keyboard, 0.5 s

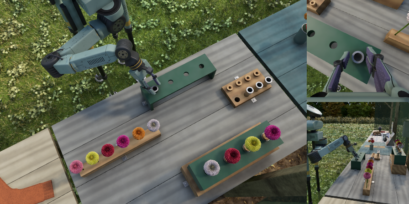R -53 1075 501, 47 82 -33, -57 0 -82, 44. Base. Camera 1212, -5 93 36, 100 5 0

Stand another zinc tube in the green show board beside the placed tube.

> d84 r26 w1
